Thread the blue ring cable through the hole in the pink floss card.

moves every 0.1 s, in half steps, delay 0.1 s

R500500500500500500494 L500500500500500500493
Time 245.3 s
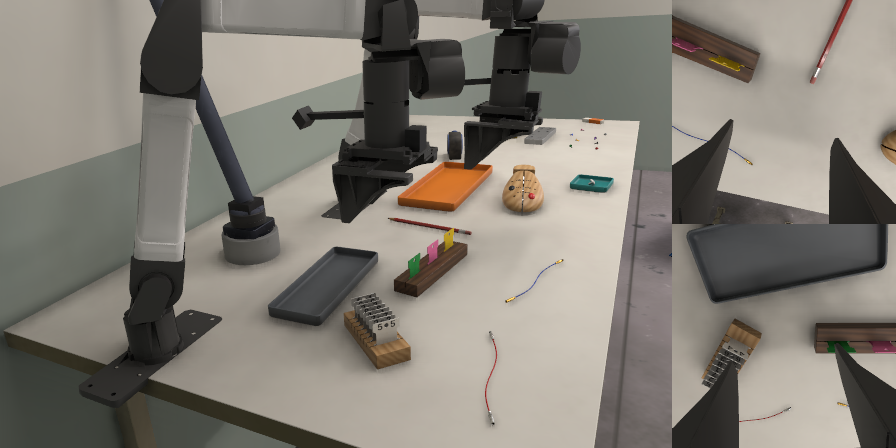C521 R503566435498600501546500589075 L553566480499600500548501588075

R506502511500504488500 L505508481500490498500
R515508528501512471492 L514522449499474496489
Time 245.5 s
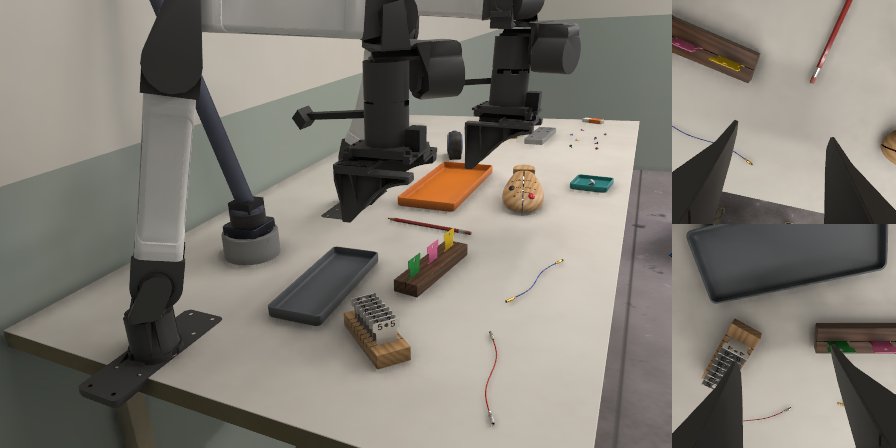C521 R503566435498600501546500589069 L553566480499600500548501588068

R526516546502520451500 L520538414499454494500
R537522567505528432492 L525552380499438494489
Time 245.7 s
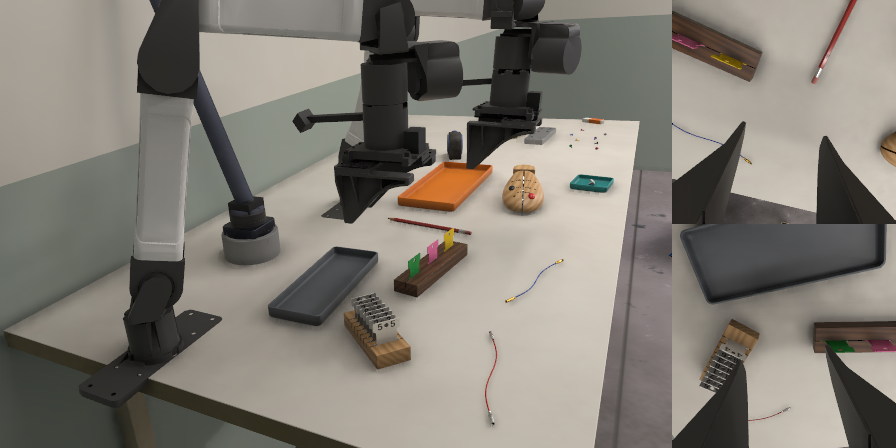C521 R503568437501600500547499588061 L554566479499600500544501590057

R554524580507536420500 L524562364497424494500
R569526586512542413492 L524566360497416496489
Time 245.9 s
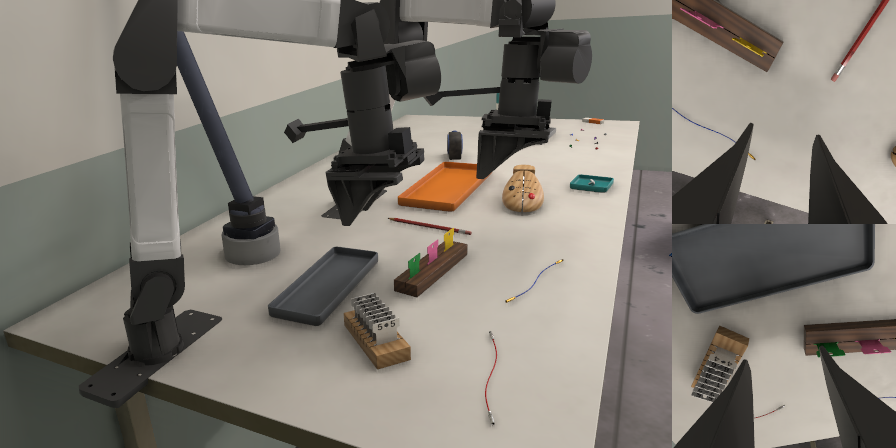C521 R502571442518598500550491586053 L555571468500600500530500596046

R581524586513546409500 L522562363495410497500
R587520583515548406495 L522560363495408495491
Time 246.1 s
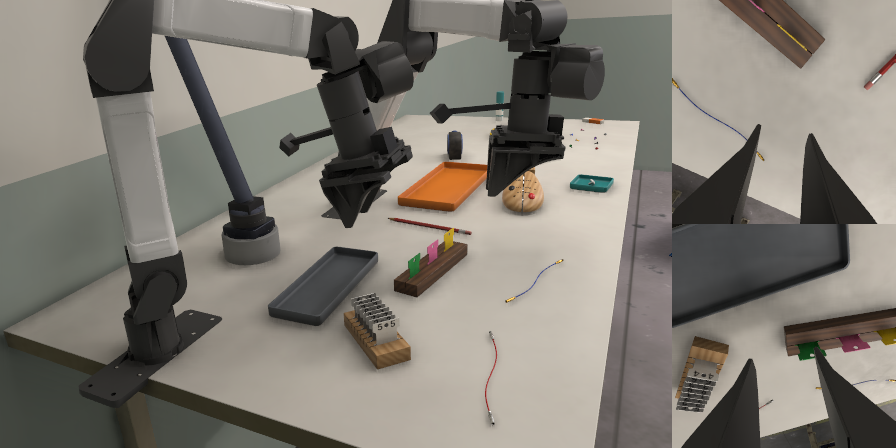C521 R504574448534594499553481583045 L557575459500600499512501599035

R587522575515548406500 L519562369495406497500
R585530563513548409500 L514564378495408497500
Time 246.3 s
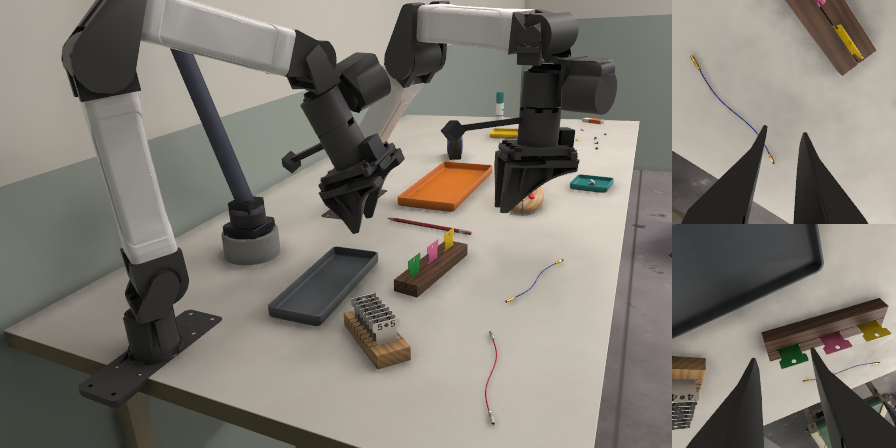C521 R506579454550587497555471578040 L558579449501600498493502600026

R580528544512546415500 L514570390496416499500
R573520522514540425500 L517574404498426498500
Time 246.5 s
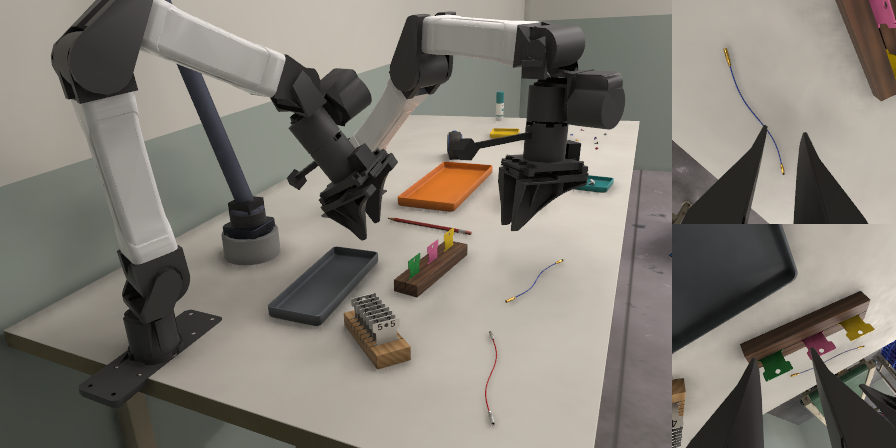C521 R509583458563577493555461574040 L558583442502600497474504597026

R566504509512534439500 L519570418498440498500
L518564434498452498500
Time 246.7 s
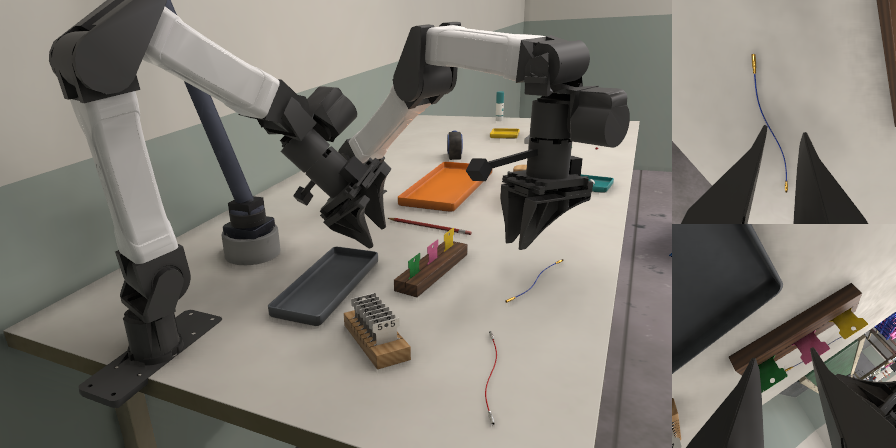C521 R512586459573568489554453569040 L559588436502600497460504592026

L513550453500464498500
hold
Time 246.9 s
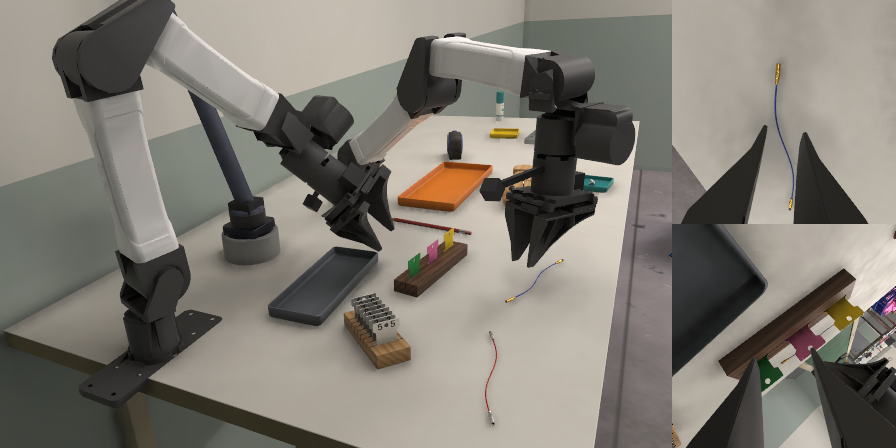C521 R515585459576563487554448567040 L560591433502600497454504589026

R514492502504506487500
hold
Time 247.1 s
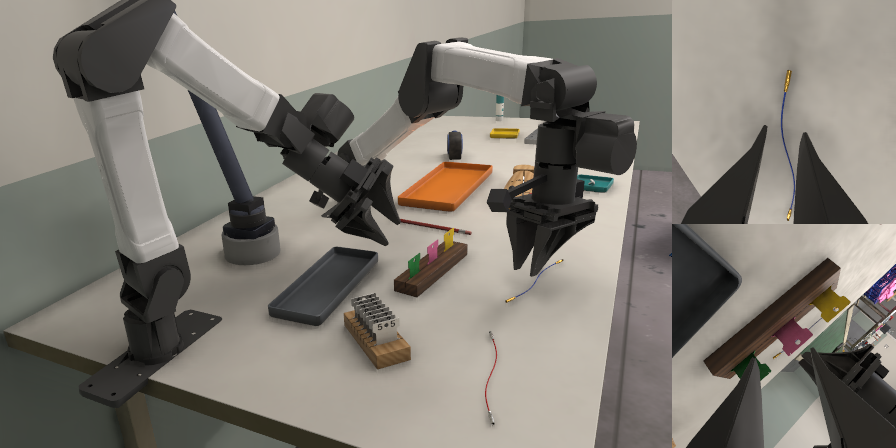C521 R517583459579559487552444564040 L560593431502600497448504586026

hold
L503516491500498498496
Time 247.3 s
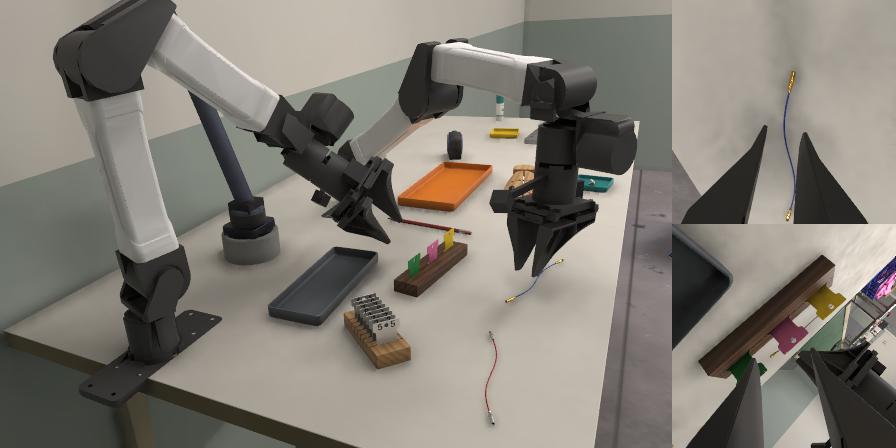C521 R517583459580559487552443564040 L560593431502600497447504585026

L495534493503498504500
L487554494505498507495
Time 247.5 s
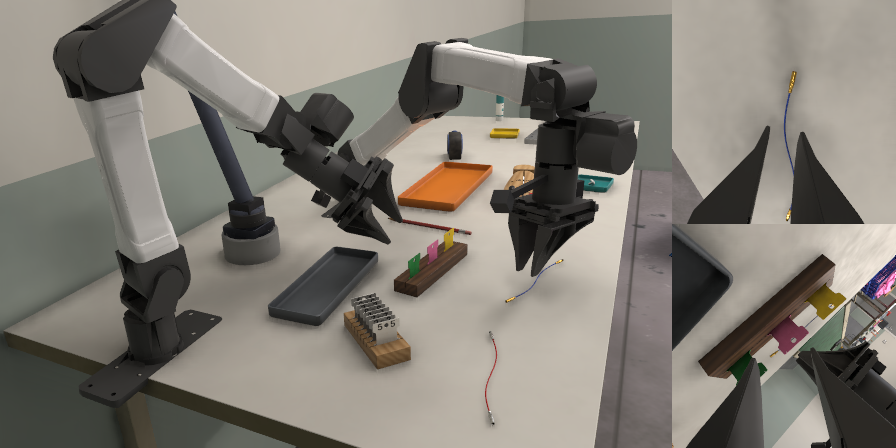C521 R518583459580559487552443564040 L560593431503600497447504585022

L483572495510496511500
L479582495
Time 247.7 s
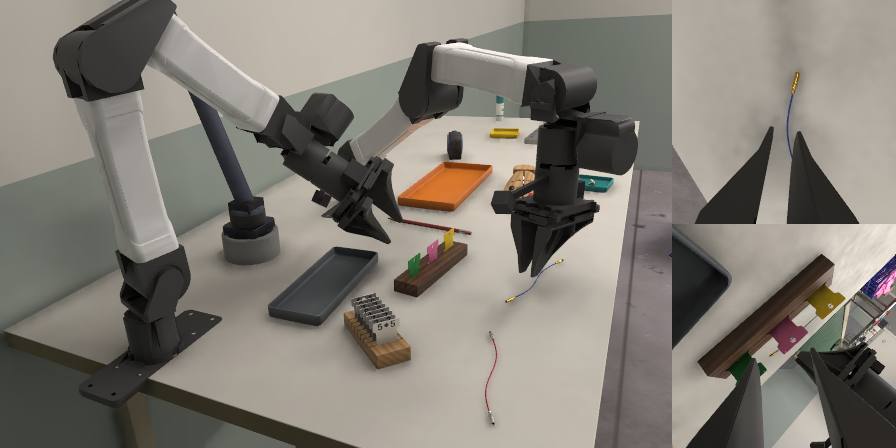C521 R518583459580558487552443564040 L560595430502600497447504585017

L480570491508496509500
L486544488501498504500
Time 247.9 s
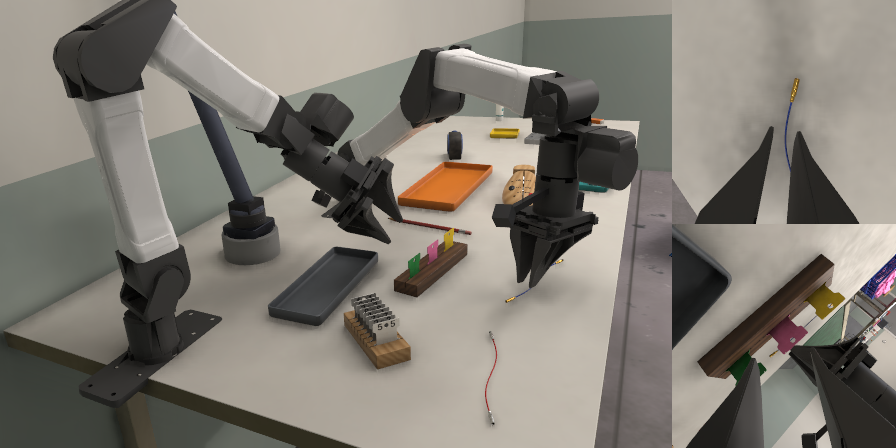C521 R518583459580558487552443564040 L559600430500600500446500584017

L490526486496498501500
L491524485
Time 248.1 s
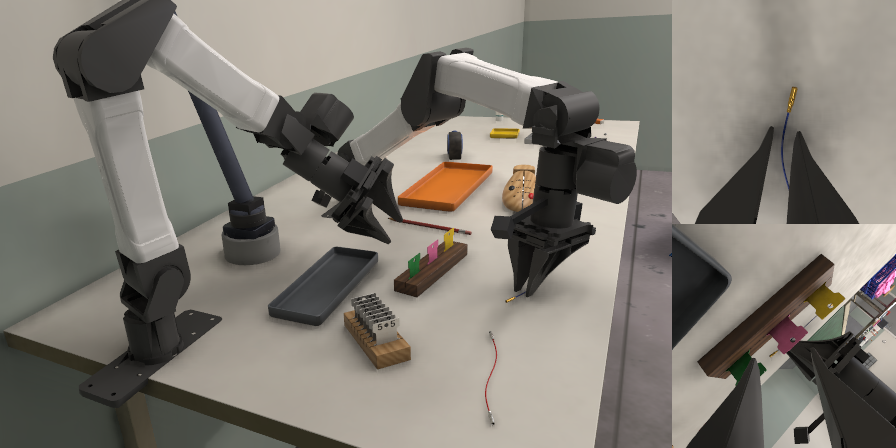C521 R518583459580558487552443564040 L559601430500600501446499584017

hold
hold
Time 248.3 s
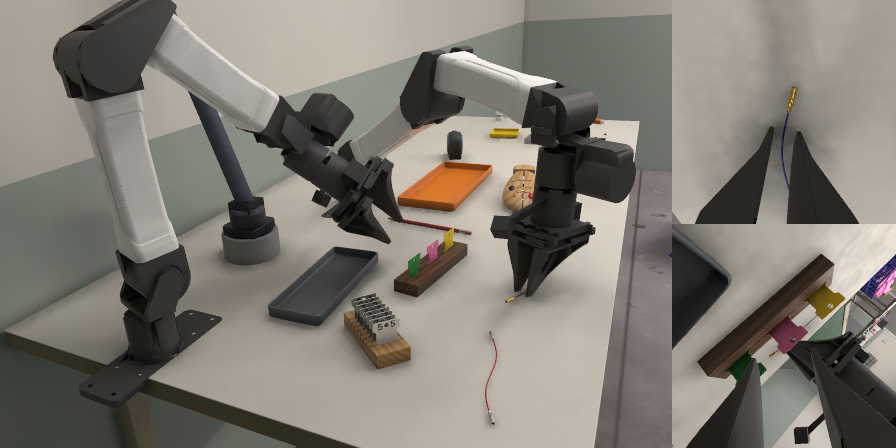C521 R518583459580558487552443564040 L559601430500600499446501584017

L486514490501498504500
L481506493505498505500
L478508489
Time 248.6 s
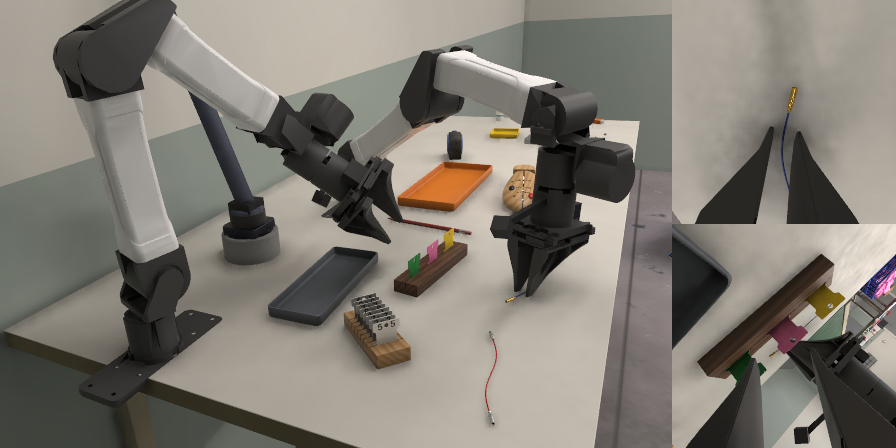C521 R518583459580558487552443564040 L559601430500600499446501584017

L477510485503498506500
L480506487501498504500
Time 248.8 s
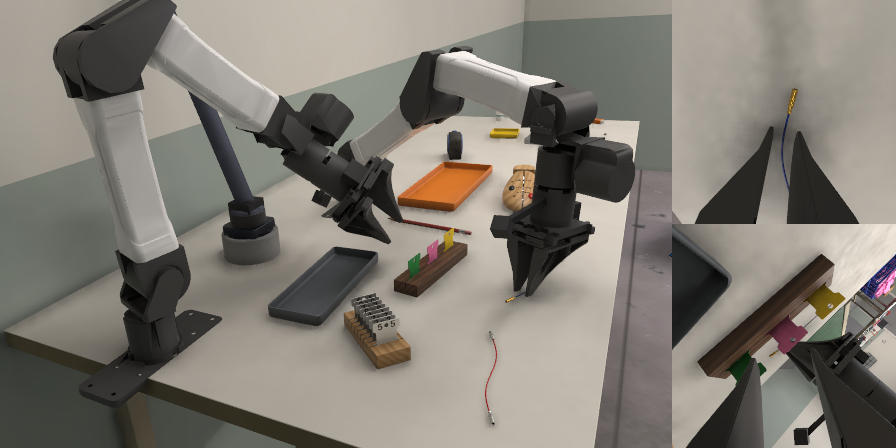C521 R518583459580558487552443564040 L559600430500600499446501584017

L486502490498498502500
L491504493
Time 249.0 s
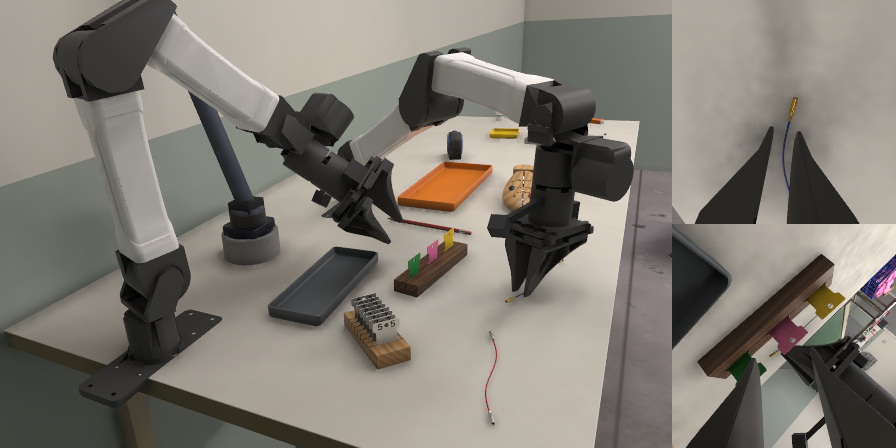C521 R518583459580558487552443564040 L557600428500600499446501584017

L493508495
L493508495498498500483
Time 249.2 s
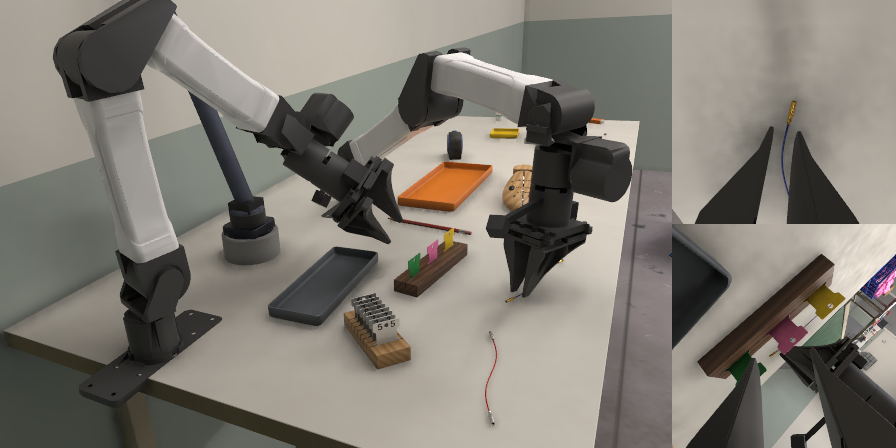C521 R518583459580558487552443564040 L557600428500600499446501584017

hold
hold
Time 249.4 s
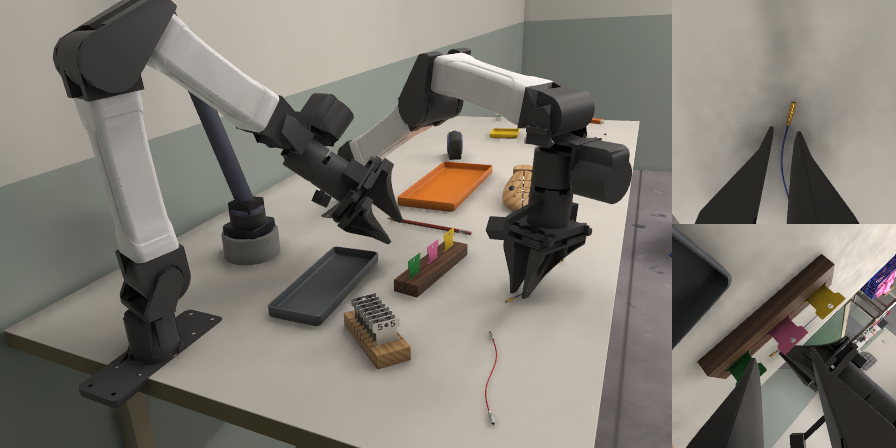C521 R518583459580558487552443564040 L557601428500600499445501584000

hold
hold
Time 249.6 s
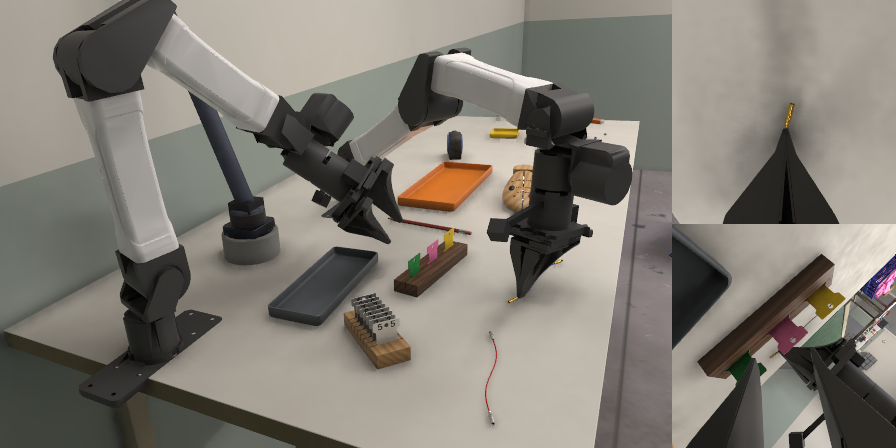C521 R518583459580558487552443564040 L557601428501600498445502584000

L490500500
hold
